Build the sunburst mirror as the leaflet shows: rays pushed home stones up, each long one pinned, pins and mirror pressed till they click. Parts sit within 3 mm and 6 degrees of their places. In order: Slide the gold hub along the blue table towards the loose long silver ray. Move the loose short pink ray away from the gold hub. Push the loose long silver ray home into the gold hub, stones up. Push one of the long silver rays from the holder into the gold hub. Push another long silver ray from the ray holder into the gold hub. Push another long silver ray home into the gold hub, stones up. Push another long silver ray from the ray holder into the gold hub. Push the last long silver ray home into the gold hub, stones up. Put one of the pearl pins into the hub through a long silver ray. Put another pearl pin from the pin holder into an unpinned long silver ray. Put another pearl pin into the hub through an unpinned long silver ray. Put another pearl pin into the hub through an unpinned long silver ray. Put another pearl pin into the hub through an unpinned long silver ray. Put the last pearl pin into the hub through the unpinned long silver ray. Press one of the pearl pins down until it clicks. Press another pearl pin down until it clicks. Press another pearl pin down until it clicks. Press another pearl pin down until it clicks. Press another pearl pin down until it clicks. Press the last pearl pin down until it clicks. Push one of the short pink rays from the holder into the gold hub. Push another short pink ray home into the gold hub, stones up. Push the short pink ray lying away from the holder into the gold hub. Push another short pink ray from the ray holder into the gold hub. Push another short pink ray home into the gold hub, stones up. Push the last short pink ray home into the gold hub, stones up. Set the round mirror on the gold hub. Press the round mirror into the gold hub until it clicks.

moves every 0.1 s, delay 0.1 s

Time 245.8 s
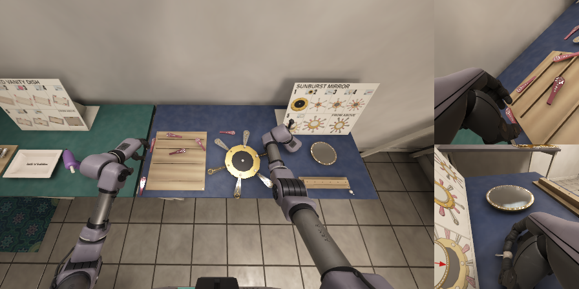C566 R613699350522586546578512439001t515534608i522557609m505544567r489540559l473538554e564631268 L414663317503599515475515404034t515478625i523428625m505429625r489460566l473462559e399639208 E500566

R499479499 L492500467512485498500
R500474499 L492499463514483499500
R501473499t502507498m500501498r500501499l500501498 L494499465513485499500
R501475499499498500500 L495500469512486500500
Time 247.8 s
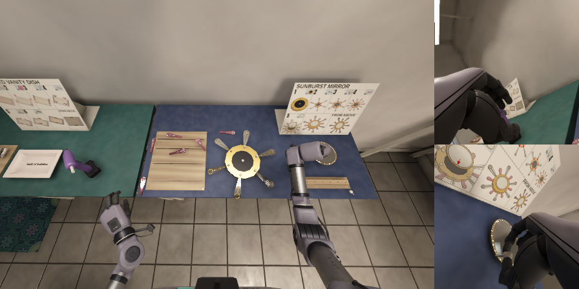C566 R628681319534592481566491575000t514535608i522556609m505545562r488543556l472540551e583648230 L402661264455564562537577448034t515478625i523428625m505428625r489460566l473462559e413619149 E500566

R508501476495469482500
R509501475497469481500
R509501475500469481500
R510501474502469481500
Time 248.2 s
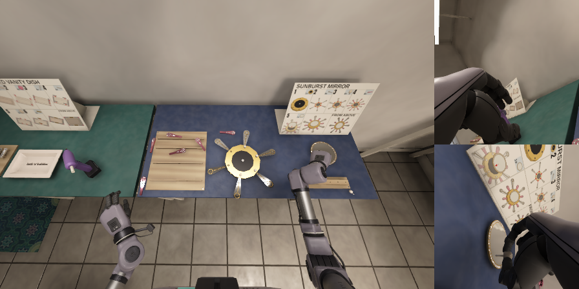C566 R633680309564576498520486597000t514535608i522556609m505545562r488543556l472540551e591647206 L402661264455564562537577448034t515478625i523428625m505428625r489460566l473462559e412619149 E500566

R509501478504473485500
R507502482504478488500
R506502487504483491500
R505502491504487494500
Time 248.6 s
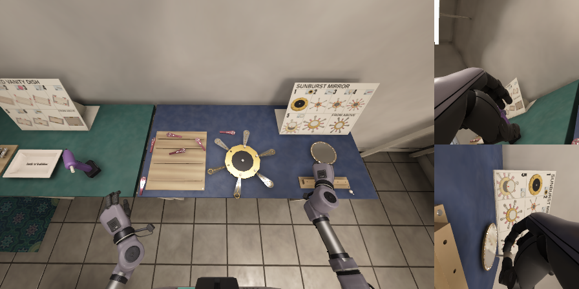C566 R636680301576558530476483595000t514535608i522556609m505545562r488543556l472540551e608634186 L402661264455564562537577448034t515478625i523428625m505428625r489460566l473462559e412619149 E500566

R504502494503492497500i499485490
R503501496501495499500
R501500498501497500500t505512494i499487491
Rt504508497i499491494
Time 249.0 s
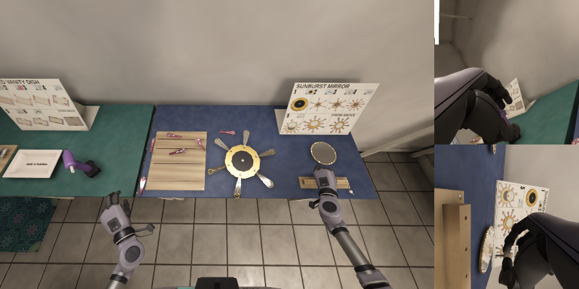C566 R638680298574551543461481590000t514535608i522556609m505545562r488543556l472540551e618624184 L402661264455564562537577448034t515478625i523428625m505428625r489460566l473462559e412619149 E500566

R501500500500500500500t504506498i500493496
Rt503506498
hold
B500501501
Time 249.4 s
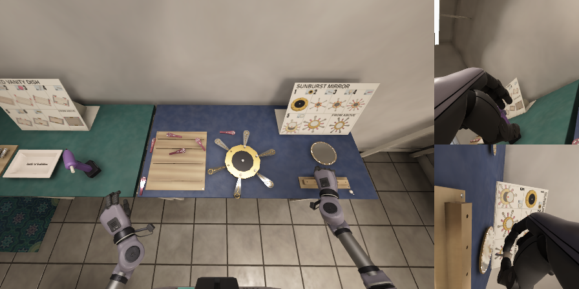C566 R638680298574551544460481590001t516534608i522556610m505545562r488543556l472540551e619623184 L402661264455564562537577448034t515478625i523428625m505428625r489460566l473462559e412619149 E500566

B498506507
B493516519
R498501500 B488528533
B483539546
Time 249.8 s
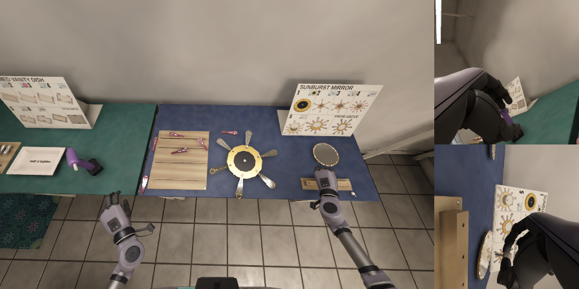C566 R638679294574551544460481590001t516534609i522556610m505545562r488543556l472540551e619622179 L403660259455564562538577448034t515478625i523428625m505428625r489460566l473462559e413618144 E500566

B479547556
B476552563
B474557569
B474557568
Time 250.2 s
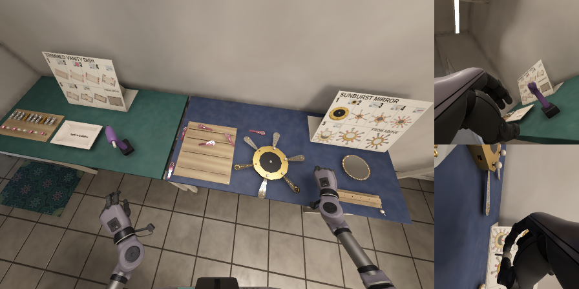C566 R629679297573551546458481589001t516534609i522556610m505545562r488543556l472540551e612622182 L394660257454564561539577449034t515478625i523428625m505428625r489460566l473462559e407618142 E500566

B474555567
B476552563
B478547557
B482540548
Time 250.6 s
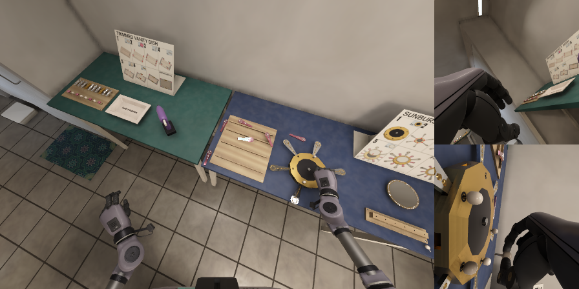C566 R629678298573551545458481589001t516534609i522556610m505545562r488543556l472540551e612620183 L394658259454564561538577449034t515478625i523428625m505428625r489460566l473462559e406616144 E500566

B487530536
Rt502508497i500492495 B492520524
Rt501507497 B496508511
hold
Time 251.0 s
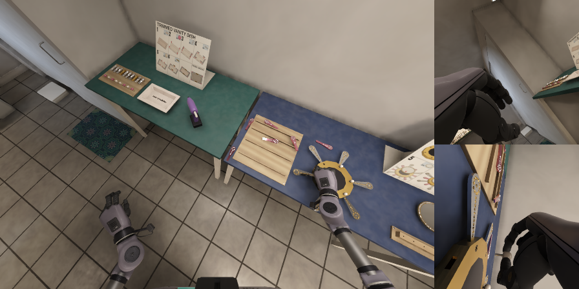C566 R633681293574551544460481590001t516534609i522556610m505545562r488543556l472540551e615624179 L398662259455564562537577448034t515478625i523428625m505428625r489460566l473462559e409619144 E500566

Rt502507497
hold
hold
hold
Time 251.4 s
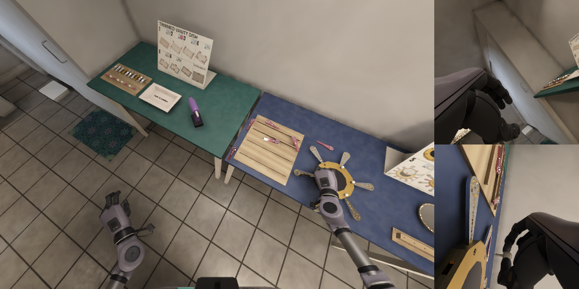C566 R632680289575551542462481590001t516534609i522556609m505545562r488543556l472540551e611622175 L396660260456564563536577447034t515478625i523428625m505428625r489460566l473462559e404618145 E500566

hold
R500507500
R500514500499500499500
R500516500499499499500
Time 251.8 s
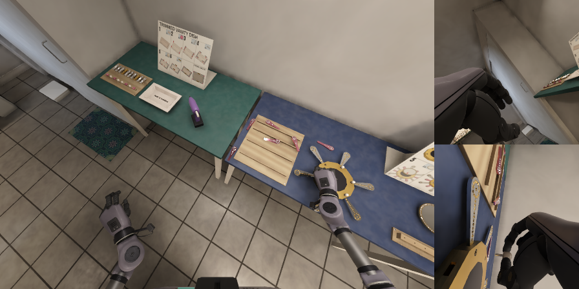C566 R633681289575551542462481590001t516534609i522556609m505545562r488543556l472540551e611623176 L396660260456564563536577447034t515478625i523428625m505428625r489460566l473462559e404618145 E500566

R500515500
R501510500499500500500
hold
hold
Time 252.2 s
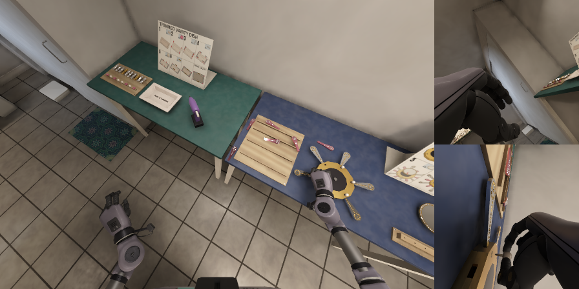C566 R633687289575551542461483590001t516534609i522556609m505545562r488543556l472540551e608627177 L396660260456564563536577447034t515478625i523428625m505428625r489460566l473462559e404618145 E500566

hold
hold
R500501501
hold
R500502500
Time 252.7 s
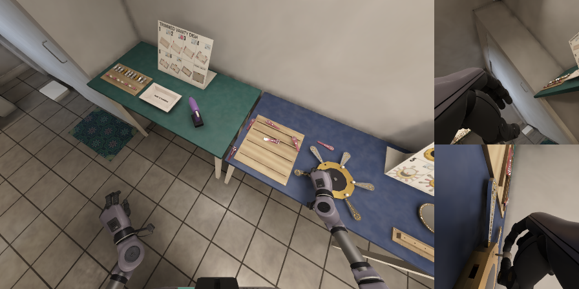C566 R633687289575551542461483591001t516534609i522556609m505545562r488543556l472540551e608627177 L396660260456564563536577447034t515478625i523428625m505428625r489460566l473462559e404618145 E500566

R500502500
R500502500
R500502500
hold
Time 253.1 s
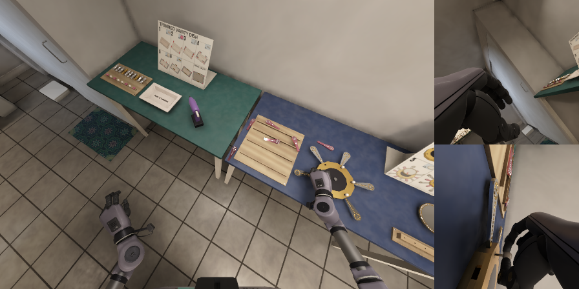C566 R633688290575551542461483591001t516534608i522556609m505545562r488543556l472540551e607627177 L396660260456564563536577447034t515478625i523428625m505428625r489460566l473462559e404618145 E500566

Rt502508497
Rt502510496i499491495
Rt502511495i499489494
Rt503513494i499487492
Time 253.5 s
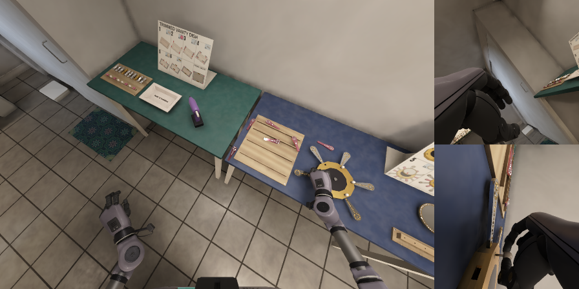C566 R633688290575551542461483590001t515534608i522556609m505545562r488543556l472540551e607627178 L396660260456564563536577447034t515478625i523428625m505428625r489460566l473462559e404618145 E500566

R500502500t504515493i499486491
Ri499485490
R500502499
hold
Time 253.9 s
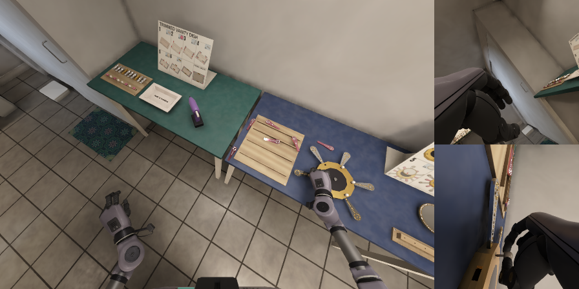C566 R633688290575551542461483590000t514536608i522556609m505545562r488543556l472540551e607628178 L396660260456564563536577447034t515478625i523428625m505428625r489460566l473462559e404618145 E500566

hold
R500500499
R500499500
R501498500
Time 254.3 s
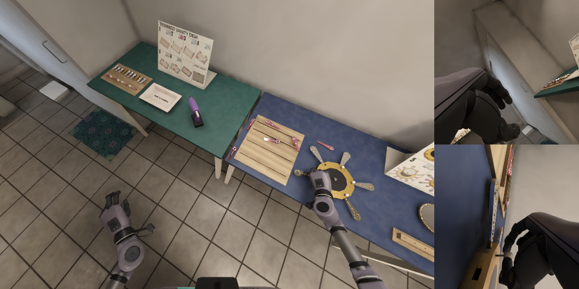C566 R633688289575551542461483591000t514536608i522556609m505545562r488543556l472540551e607627178 L396660260456564563536577447034t515478625i523428625m505428625r489460566l473462559e404618145 E500566

R501496501t504510496i499489493
Rt504505498i500492495
hold
R499500500
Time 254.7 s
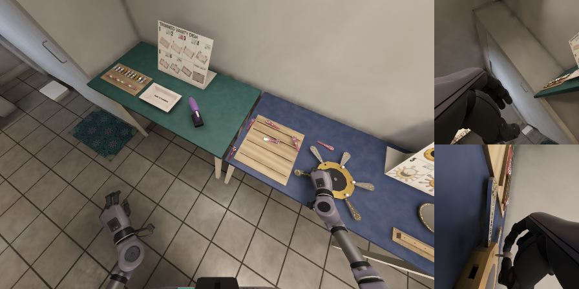C566 R633687290575551542461483591001t515534608i522556609m505545562r488543556l472540551e608627178 L396660260456564563536577447034t515478625i523428625m505428625r489460566l473462559e404618145 E500566

Rt502507497
hold
R500501500
R500502500
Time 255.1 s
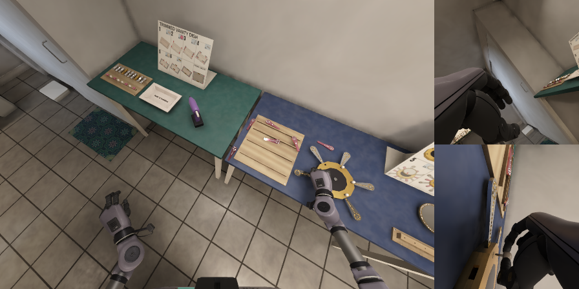C566 R633687290575551542461483591001t516534608i522556609m505545562r488543556l472540551e607627177 L396660260456564563536577447034t515478625i523428625m505428625r489460566l473462559e404618145 E500566

R501503500
R501503500
hold
Rt502509497i499491495
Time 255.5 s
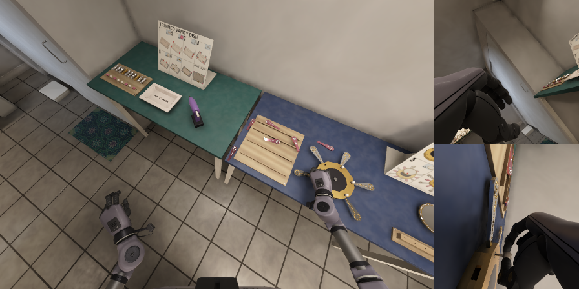C566 R633688290575551542461483590001t516534608i522556609m505545562r488543556l472540551e607627178 L396660260456564563536577447034t515478625i523428625m505428625r489460566l473462559e404618145 E500566

Rt503510496i499490494
Rt503512495i499489493
Rt504514494i499487492
R500500500t504515493i499485490
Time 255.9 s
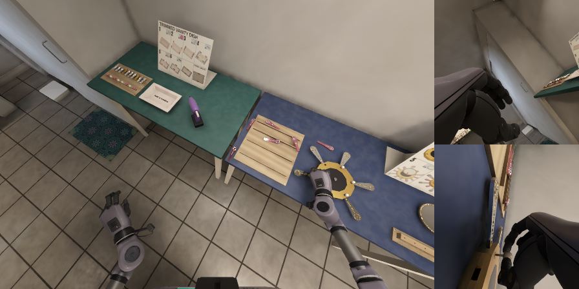C566 R633688290575551542461483590001t515535608i522556609m505545562r488543556l472540551e607627178 L396660260456564563536577447034t515478625i523428625m505428625r489460566l473462559e404618145 E500566

R500499500
R501498500t503513494i499487491
R501497500t503508497i499491494
Rt503506498i500493496
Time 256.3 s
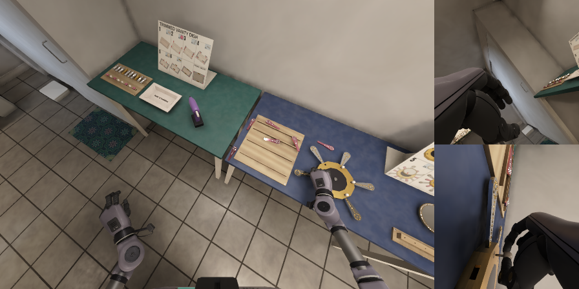C566 R633687290575551542461483591001t515535608i522556609m505545562r488543556l472540551e607627178 L396660260456564563536577447034t515478625i523428625m505428625r489460566l473462559e404618145 E500566

hold
hold
R499500498
R497500497
